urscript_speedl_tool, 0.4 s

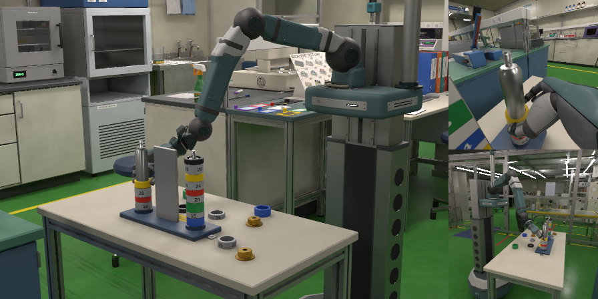R -249 481 1753, -30 71 -64, -90 0 43, 31, tips 15 14 124, 15 74 126, 6 45 63. Base. Camera 593, 0 22 98, 100 1 0

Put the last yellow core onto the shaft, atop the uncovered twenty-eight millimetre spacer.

speedl(in_tool([-0.054, -0.052, -0.094, -0.06, -0.01, 0.07]), a=5)
rq_move(136)
set_thumb([0.000, -0.017, 0.001])
set_index([0.000, 0.032, 0.000])
set_middle([0.000, 0.000, 0.015])
set_base([0.000, 0.000, 0.000])
